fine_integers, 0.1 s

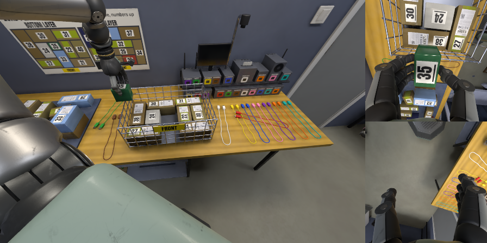R 439 -306 394, 0 0 -100, 48 88 0, 126, tips 0 -75 145, 23 74 147, 0 74 147, -23 74 147. L 443 547 254, 1 1 -100, -81 -59 -1, 44, tips 0 31 145, 23 -30 146, 0 -30 146, -23 -30 146. Base. Head 29 49. Camera 123 37 614, 58 32 -75, 48 -88 0
43895,-30612,39429,-7770,-30392,-46,12610,0,-7533,14508,2303,7366,14673,0,7366,14673,-2303,7366,14673,44349,54681,25441,-27906,14191,-12,4390,0,3127,14464,2303,-3031,14619,0,-3032,14643,-2303,-3021,14642,0,0,0,5000,8492

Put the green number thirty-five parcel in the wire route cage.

43841,-30481,39475,-7774,-30402,-8,12610,0,-7528,14510,2303,7360,14675,0,7360,14675,-2303,7360,14675,44310,54798,25425,-27916,14196,-34,2896,0,1804,14156,2303,-2225,14450,0,-2324,14531,-2303,-2171,14458,2234,-5104,-2,4993,8493
